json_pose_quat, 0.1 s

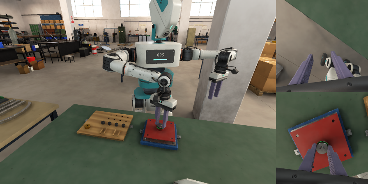R 500 -70 67, 0 0 -100, -75 -66 0, 33. L 340 330 136, 0 0 -100, 42 -91 0, 54. Base. Camera 1061 -263 539, -90 10 -43, 11 99 1
{"right": {"position": [0.500, -0.070, 0.067], "rotation": [0.001, -0.912, 0.410, -0.002], "gripper": 0.033}, "left": {"position": [0.340, 0.330, 0.136], "rotation": [0.001, -0.977, -0.215, -0.001], "gripper": 0.054}, "base": [0.000, 0.000, 0.000]}

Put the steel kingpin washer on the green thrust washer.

{"right": {"position": [0.500, -0.070, 0.063], "gripper": 0.032}, "left": {"position": [0.341, 0.330, 0.137]}}
